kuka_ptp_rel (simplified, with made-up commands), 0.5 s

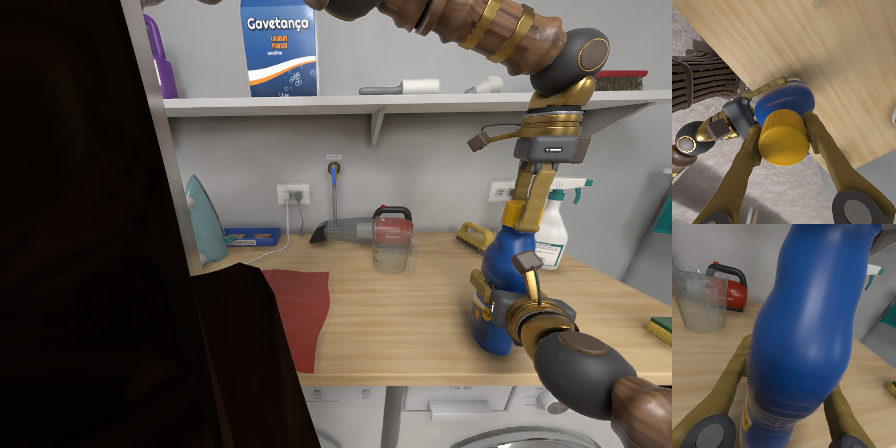R joints 45 -10 105 51 -55 20 101, 589 211 119, 76 63 -16, 63 -77 -1, 63. L joints 113 23 48 70 122 69 156, 584 208 252, 0 0 -100, 84 54 0, 47. Torso joints 589. Camera 143 78 373, 50 79 -35, 84 -54 -1

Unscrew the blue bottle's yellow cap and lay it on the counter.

R: GRIP(54.1)
L: PTP_REL {A1 3.69, A2 1.53, A3 0.85, A4 1.74, A5 0.81, A6 3.11, A7 -1.47}
L: GRIP(38.0)
